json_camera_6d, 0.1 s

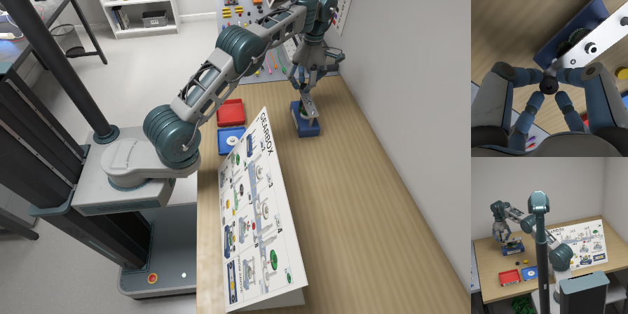R 249 -264 901, 5 60 80, -99 14 -4, 33, tips 0 -26 157, 27 0 158, 0 26 158, -25 0 157. Base. Camera 1553, -5 -60 -80
{"arm": {"position": [0.249, -0.264, 0.901], "rotation": [0.136, 0.786, -0.603, -0.989, 0.139, -0.042], "gripper": 0.033, "thumb": [0.000, -0.026, 0.157], "index": [0.027, 0.000, 0.158], "middle": [0.000, 0.026, 0.158], "ring": [-0.025, 0.000, 0.157]}, "base": [0.000, 0.000, 0.000]}

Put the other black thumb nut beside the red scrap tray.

{"arm": {"position": [0.249, -0.264, 0.902], "rotation": [0.032, 0.796, -0.604, -0.998, 0.056, 0.022], "gripper": 0.035, "thumb": [0.000, -0.026, 0.157], "index": [0.027, 0.000, 0.158], "middle": [0.000, 0.028, 0.158], "ring": [-0.026, 0.000, 0.157]}, "base": [0.000, 0.000, 0.000]}
